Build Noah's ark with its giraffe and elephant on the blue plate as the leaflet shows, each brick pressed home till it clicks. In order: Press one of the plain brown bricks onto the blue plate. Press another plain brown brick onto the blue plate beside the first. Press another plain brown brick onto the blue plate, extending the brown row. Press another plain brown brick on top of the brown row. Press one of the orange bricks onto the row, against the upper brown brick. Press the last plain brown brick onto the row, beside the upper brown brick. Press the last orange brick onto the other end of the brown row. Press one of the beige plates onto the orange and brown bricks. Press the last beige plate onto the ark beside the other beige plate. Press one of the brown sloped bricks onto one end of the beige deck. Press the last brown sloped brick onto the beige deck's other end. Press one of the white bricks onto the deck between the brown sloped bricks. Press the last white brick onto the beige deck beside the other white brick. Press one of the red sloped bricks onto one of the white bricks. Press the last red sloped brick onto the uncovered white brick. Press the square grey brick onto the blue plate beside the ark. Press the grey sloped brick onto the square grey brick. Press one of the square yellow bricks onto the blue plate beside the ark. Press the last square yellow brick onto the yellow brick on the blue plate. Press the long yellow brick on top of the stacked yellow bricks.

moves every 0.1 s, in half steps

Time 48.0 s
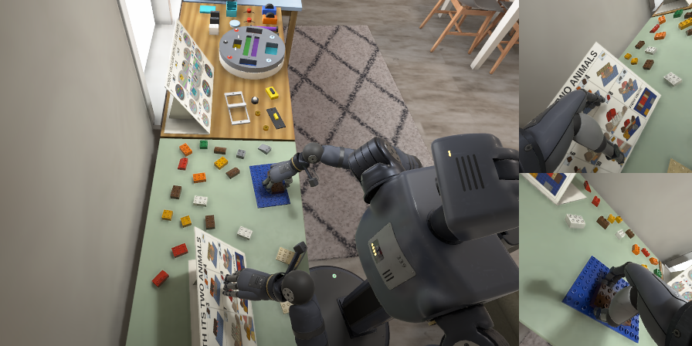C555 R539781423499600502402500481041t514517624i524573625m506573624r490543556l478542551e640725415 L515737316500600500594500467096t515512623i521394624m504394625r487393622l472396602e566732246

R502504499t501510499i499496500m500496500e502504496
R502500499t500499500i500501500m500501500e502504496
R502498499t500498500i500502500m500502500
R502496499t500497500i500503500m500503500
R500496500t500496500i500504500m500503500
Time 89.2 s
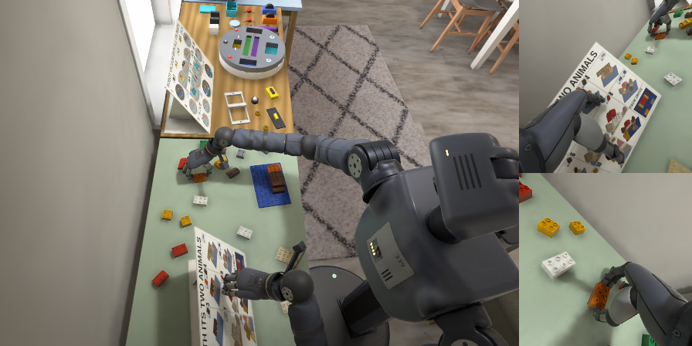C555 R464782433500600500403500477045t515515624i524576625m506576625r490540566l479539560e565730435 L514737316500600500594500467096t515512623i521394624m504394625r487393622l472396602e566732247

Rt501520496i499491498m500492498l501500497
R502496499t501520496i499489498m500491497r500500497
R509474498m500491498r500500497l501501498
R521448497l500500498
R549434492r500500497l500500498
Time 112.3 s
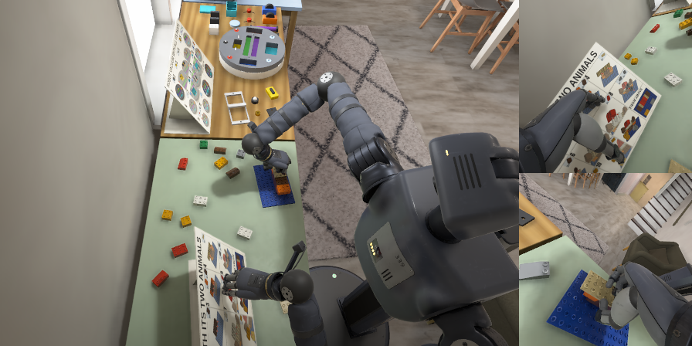C555 R537772439500600501598499521012t517528606i517567608m506543575r490541566l479539560e571684460 L514737316500600500594500467096t515512623i521394624m504394625r487393622l472396602e566732247

R501476492
R500452482500504500500t500495500i500504500
R500446460500520500500t498487501i498512500
R502452435500540500500t498487505i498515505e496502498
R499468419500552500500t498489505e480488499
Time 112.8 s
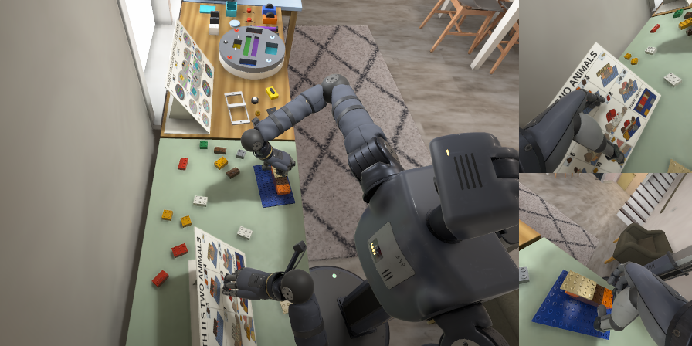C555 R537762430500600501600500506027t516518608i516577609m506543575r490541566l479539560e575686460 L514737316500600500594500467096t515512623i521394624m504394625r487393622l472396602e566732247

R498486415500556500500e477488498
R498500415499558498500
R501506415497558500500
R501510415498558501500
R502512414498558501500
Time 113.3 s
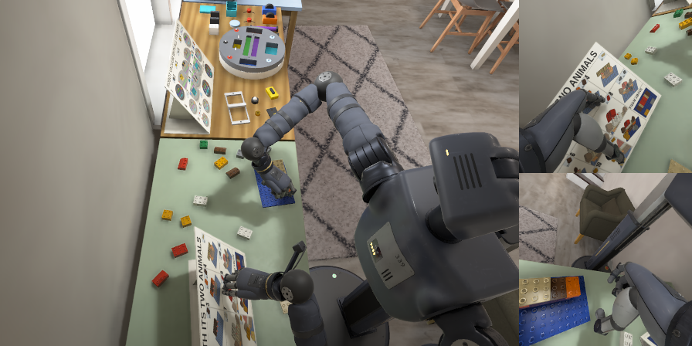C555 R537761405501600501587500451035t515512612i515582613m506543575r490541566l479539560e569684459 L514737316500600500594500467096t515512623i521394624m504394625r487393622l472396602e566732247

R502510414498560501500
R502510414497560503500e502508499
R505510414497558503500e502508499
R508508414498558501500
R507508410498556501500
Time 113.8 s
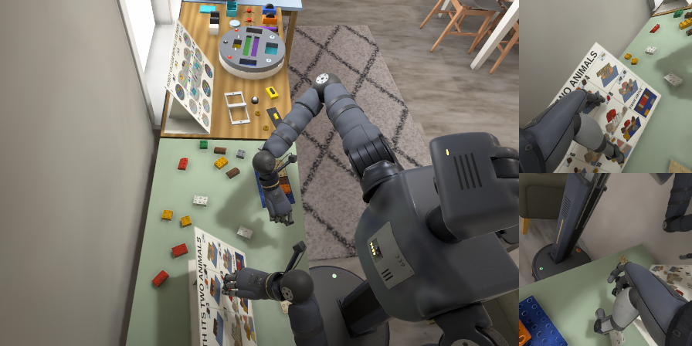C555 R539763383501600501550501413035t515512612i515582613m506543575r490541566l479539560e568685459 L514737316500600500594500467096t515512623i521394624m504394625r487393622l472396602e566732247

R510508404498552501500e512564490
R513506396498536501500e518616472
R515504389e507644449
R517502385498504501500e487640430
R517500385e476624417
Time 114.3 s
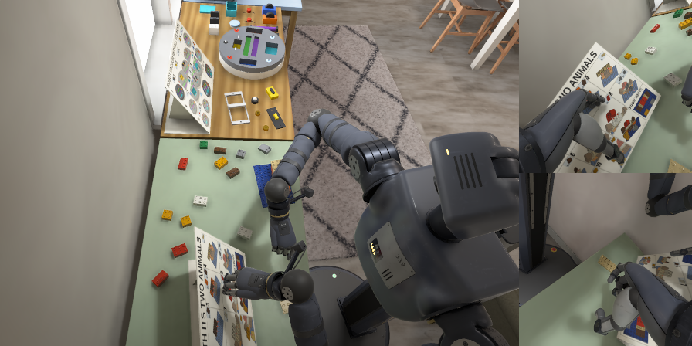C555 R543765355500600501531501405035t515512612i515582613m506543575r490541566l479539560e569714448 L514737317500600500594500467096t515512623i521394624m504394625r487393622l472396602e566732247

R520502385e473610407
R523506388e475596400
R522514391e481584398
R519520396e486570401
R517530412
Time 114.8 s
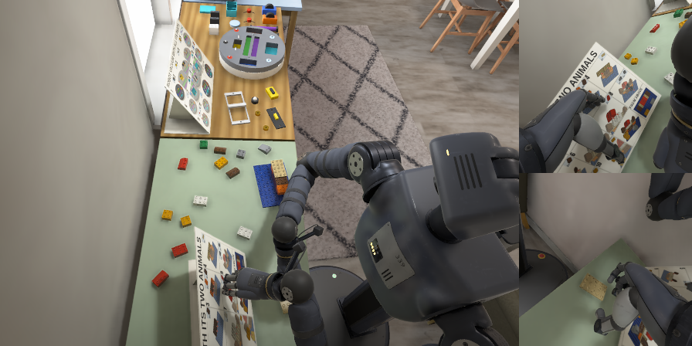C555 R548768326500600501531501405035t515512612i515582613m506543575r490541566l479539560e563739421 L514737316500600500594500467096t515512623i521394624m504394625r487393622l472396602e566732246

R514540433
R509542461
R504536483
R502520496
hold
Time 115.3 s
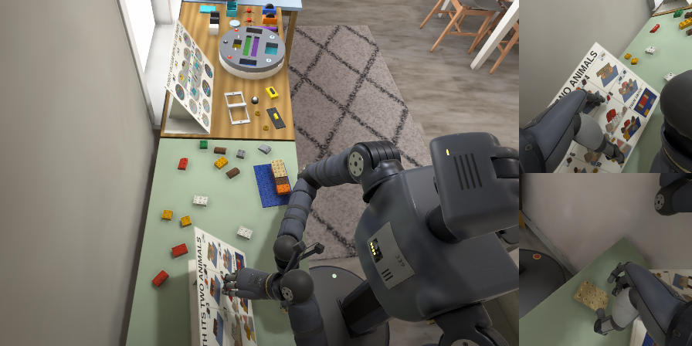C555 R550777318500600501531501405035t515512612i515582613m506543575r490541566l479539560e564744413 L514737316500600500594500467096t515512623i521394624m504394625r487393622l472396602e566732246

R500500500
hold
R500502500
R499512498498500501500
R496526495498502501500
R497534497
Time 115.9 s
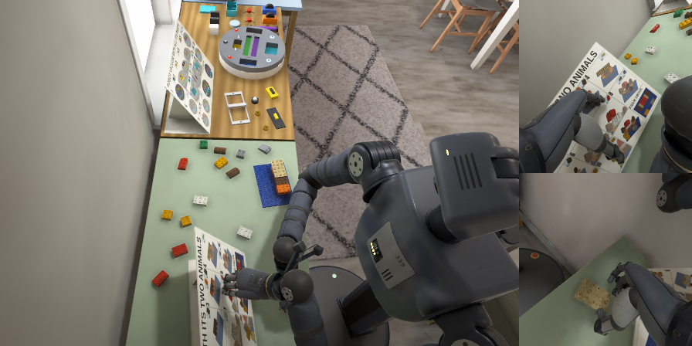C555 R549780318500600500530500405035t515512612i515582613m506543575r490541566l479539560e565744413 L514737316500600500594500467096t515512623i521394624m504394625r487393622l472396602e566732246

R499536498
R500530500
R500522500
R500516500
R500510500t501503496i501497495
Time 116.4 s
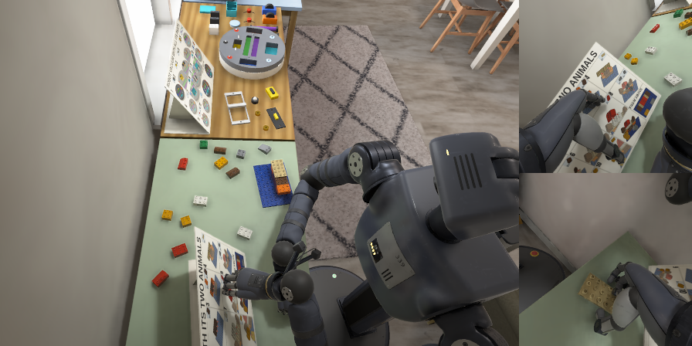C555 R549787317500600500530500405035t515512612i515582613m506543575r490541566l479539560e567745413 L514737316500600500594500467096t515512623i521394624m504394625r487393622l472396602e566732246

R500506500t501505495i501495495
R500506500i501495496
R500506500t500504498i500495499
R500504500t501505499i500495500
R500504500t500501500i500499500
Rt500503499i500498499m500500499r500500499l500500499
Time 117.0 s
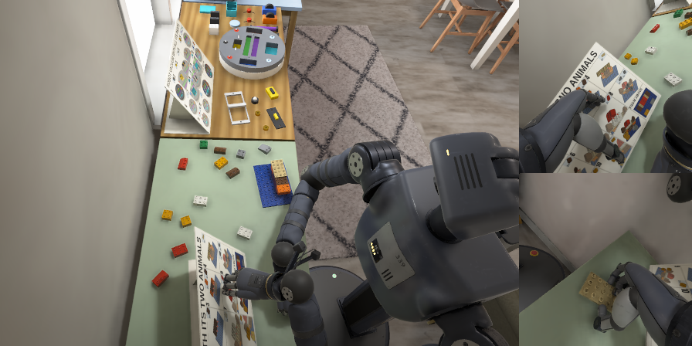C555 R549788317499600500530500405027t516517607i516576608m506543575r490541566l479539560e567745413 L514737316500600500594500467096t515512623i521394624m504394625r487393622l472396602e566732246

R500502500t500504499i500497498m500500497r500500497l500500498
Ri501495499l501500497
Rt501504499m500500497r500500497
Rt501505499m500500497r500500497l501500497
Rt500506499i500494499m500500497r500500497
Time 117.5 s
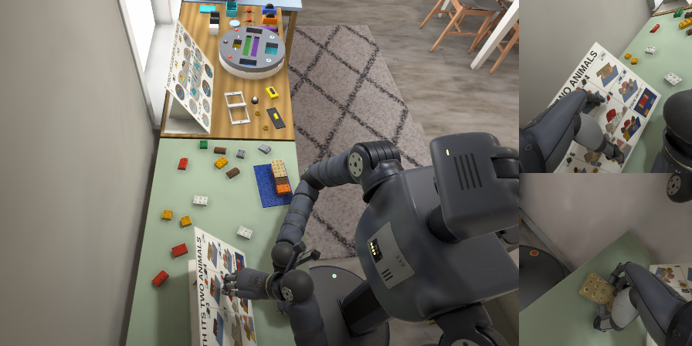C555 R549788317500600500530500405026t516518607i517576607m506544571r490540563l479539556e567745413 L514737316500600500594500467096t515512623i521394624m504394625r487393622l472396602e566732246

hold
R500500500i501493499m500500497r500500497l500500498
R494480508
R484456519500502500500
R468440536500510500500i501493498m500500497r500501498l500501498e491482529
R455438552500520500500e494476542
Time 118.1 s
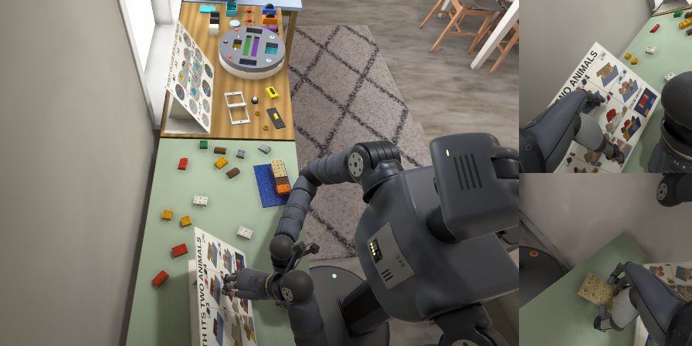C555 R546780321499600500527500404026t516518607i517575608m506544566r490540559l479539553e565743416 L514737316500600500594500467096t515512623i521394624m504394625r487393622l472396602e566732246

R449446560500530500500e501472550
R447454558500536500500m500501498r499501498l500501499
R450460556499538498500
R450466556500538500500
R452468560502538499500r500502499l500501500
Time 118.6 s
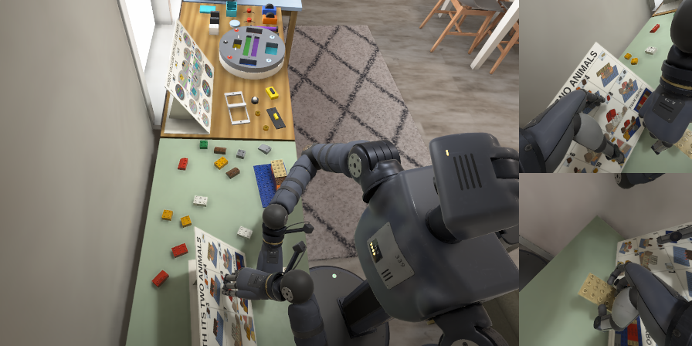C555 R532768337500600499495499400027t516518607i517575608m506545563r490542556l478541551e567735430 L514737316500600500594500467096t515512623i521394624m504394625r487393622l472396602e566732247

R454468563502538499500
R458468565500538500500
R462468567501538502500e530466541
R466468571501538502500e533466538
R469468571500538500500
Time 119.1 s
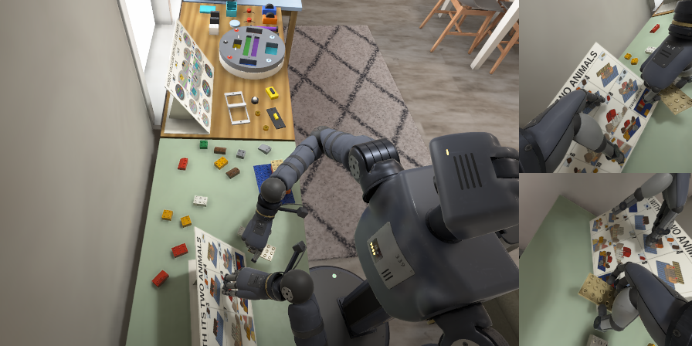C555 R521759355500600500461500408027t516518607i517575608m506545563r490543556l478542551e573725441 L514737316500600500594500467096t515512623i521394624m504394625r487393622l472396602e566732246

R472468572500538500500
R476468573500538500500
R480470575502538499500
R481470577503538500500e549484514
R481470577501538502500
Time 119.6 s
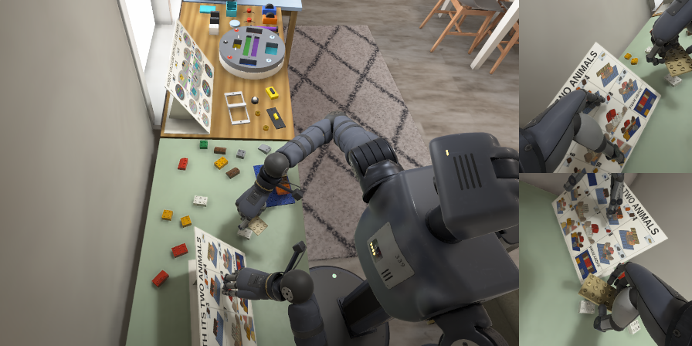C555 R514751375500600500431500428027t516518607i517575608m506545563r490543556l478542551e584716449 L514737316500600500594500467096t515512623i521394624m504394625r487393622l472396602e566732246

R483472578500538500500
R486472578502538499500
R487472577502540499500
R488472579502540499500
R490472580502538499500
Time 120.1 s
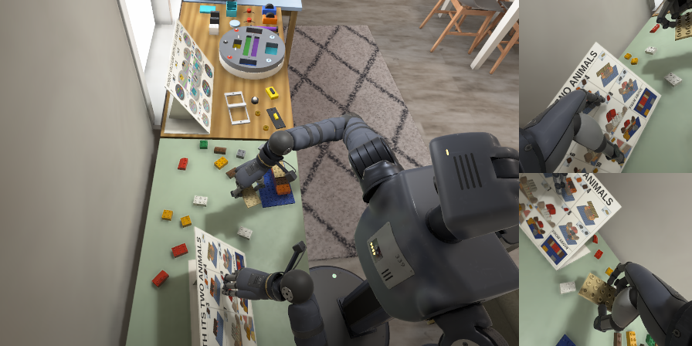C555 R510743396500600499410500457027t516518607i517575608m506545563r490543556l478542551e596717448 L514737316500600500594500467096t515512623i521394624m504394625r487393622l472396602e566732246

R491472576501530502500
R493474569501520502500
R494480555502512499500
R496486541
R497492521
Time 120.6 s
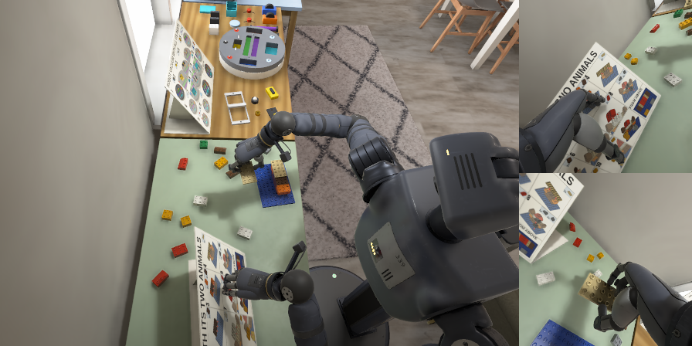C555 R508737411500600500404500473027t516518607i517575608m506545563r490543556l478542551e600717448 L514737316500600500594500467096t515512623i521394624m504394625r487393622l472396602e566732246

hold
hold
hold
Re499512493
Re496532480
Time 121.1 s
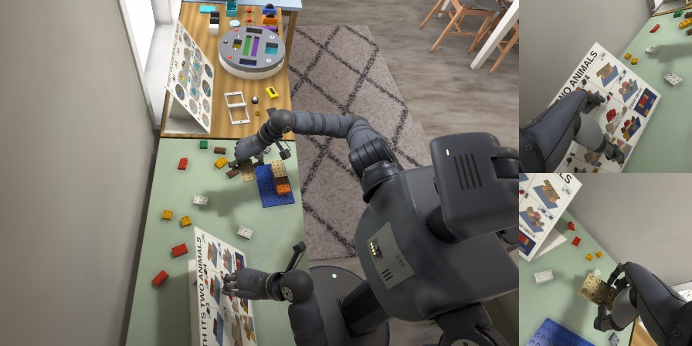C555 R508737413500600500404500473027t516518607i517575608m506545563r490543556l478542551e600718447 L514737316500600500594500467096t515512623i521394624m504394625r487393622l472396602e566732246

R500500500e490546469
Re485554461
Re487542469
hold
hold
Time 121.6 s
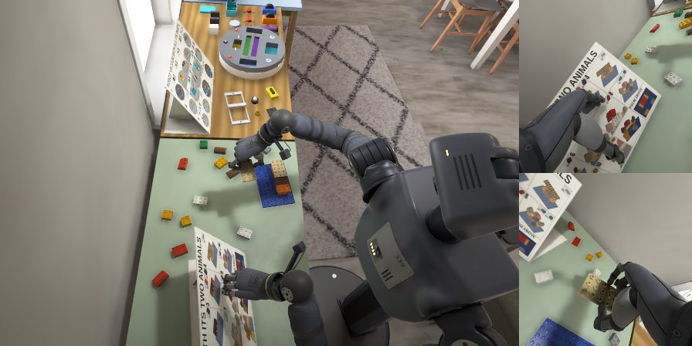C555 R508737413500600500404500473027t516518607i517575608m506545563r490543556l478542551e597727440 L514737316500600500594500467096t515512623i521394624m504394625r487393622l472396602e566732246

hold
R521516506500502500500
R542532512497502500500
R565548518494504500500
R578558523493504498500
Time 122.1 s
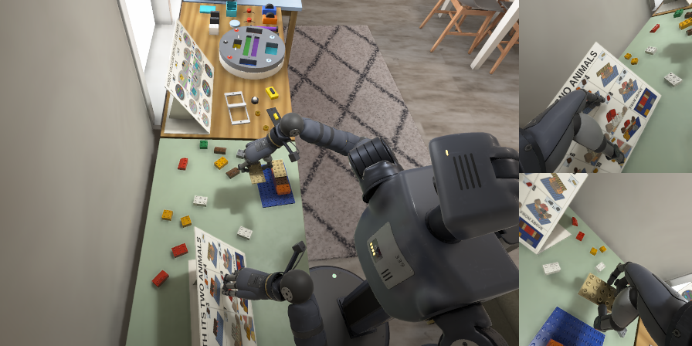C555 R516743416500600498403500474027t516518607i517575608m506545563r490543556l478542551e609730435 L514737316500600500594500467096t515512623i521394624m504394625r487393622l472396602e566732246

R582566525493504498500
R581568523493504498500
R578570523493504495500
R572570522493504495500
R560566517496504498500
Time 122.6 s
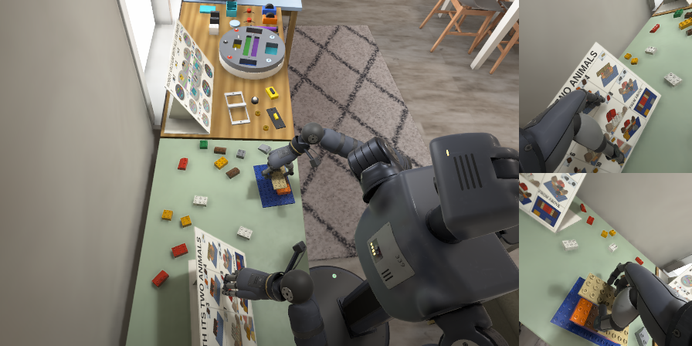C555 R539763422503600491402501479027t516518607i517575608m506545563r490543556l478542551e634729417 L514737316500600500594500467096t515512623i521394624m504394625r487393622l472396602e566732246

R546556513497502500500
R531544508
R517534504e509504479
R507518502
R500504500
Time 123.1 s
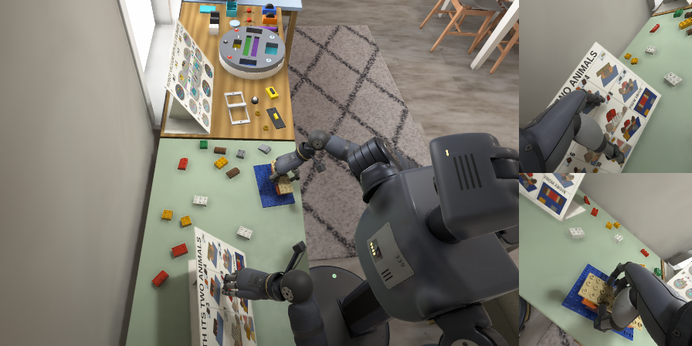C555 R545772424503599490402501479027t516518607i517575608m506545563r490543556l478542551e640728410 L514737316500600500594500467096t515512623i521394624m504394625r487393622l472396602e566732247

hold
R500500500
hold
R498504501503500500500
R497508500505500503500
R497512500
R500512500
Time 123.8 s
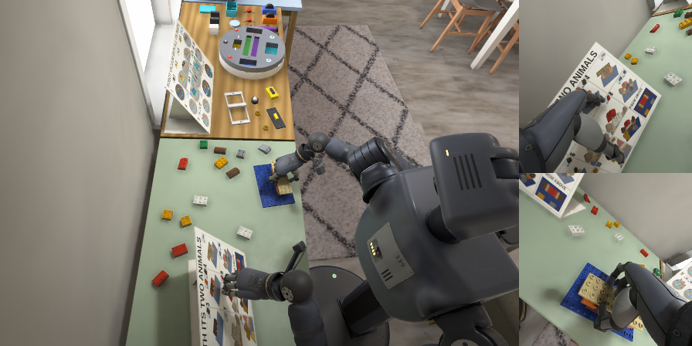C555 R544774424501600493402500479027t516518607i517575608m506545563r490543556l478542551e640729408 L514737316500600500594500467096t515512623i521394624m504394625r487393622l472396602e566732247

hold
R500502500
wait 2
R500500500
R498502501
R498504501
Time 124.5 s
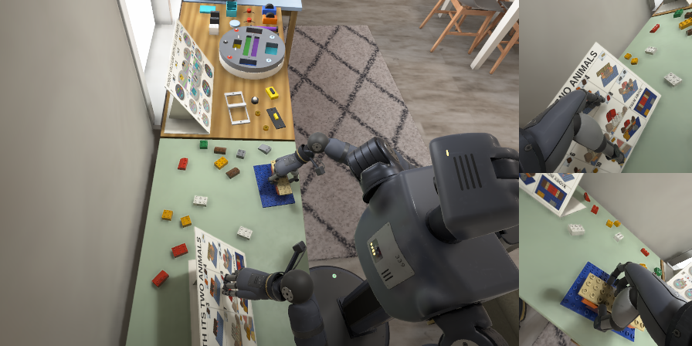C555 R544775424501600493402500479027t516518607i517575608m506545563r490543556l478542551e640729408 L514737316500600500594500467096t515512623i521394624m504394625r487393622l472396602e566732247

R500504500
R500504500
R500504500
hold
hold
R500510500t500510498i501490496
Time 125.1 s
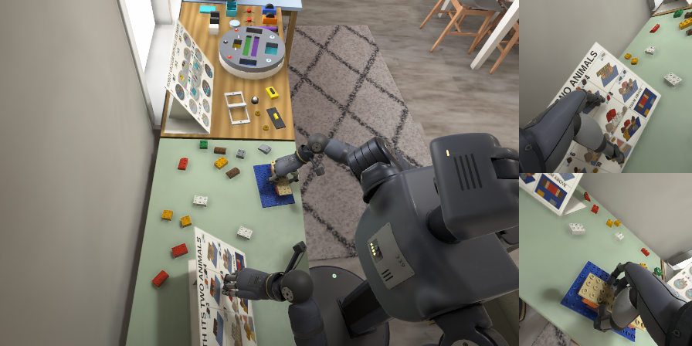C555 R544775424501600493402500479027t516518607i517575608m506545563r490543556l478542551e640729408 L514737316500600500594500467096t515512623i521394624m504394625r487393622l472396602e566732247

R500514500t500508498i501492497
R500510500502502499500t500503500i500497500
R500506500t500499500i500501501
R500502500t499498501i500502501
R501500502t500496502i500504501
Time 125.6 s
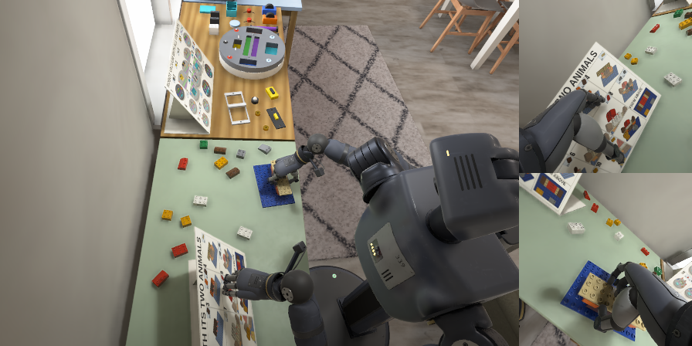C555 R544776424501600493402500480028t516517607i516576608m506545563r490543556l478542551e640730408 L514737316500600500594500467096t515512623i521394624m504394625r487393622l472396602e566732246

R500498500t499495504i499505504
Rt500495505i499505505m500499505r500498504l501498502
Rt500497503i499503504m500498507r500499503l500499503
Rm500499509r500498507l501498506
R500498500t501505495i501495495m500500507r500498508l501499507
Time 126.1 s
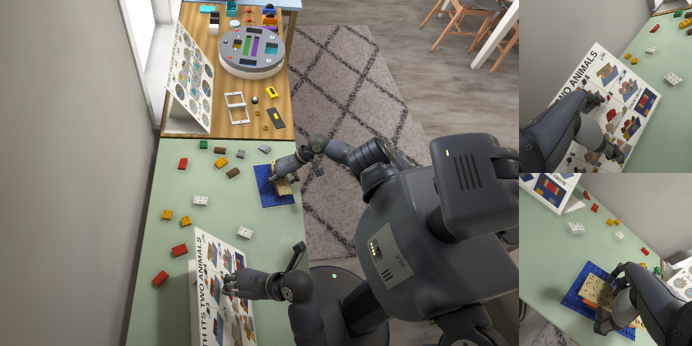C555 R544776424502600493402500480036t515511612i515582613m506543570r490542560l478540554e640729408 L514737316500600500594500467096t515512623i521394624m504394625r487393622l472396602e566732247

R500490500t502513495i502488495
R500480500i501488496
R500480500504498502500t501510498i501491499
R502486499507498502500t501508499i501495499
R502492499507500502500i501495500
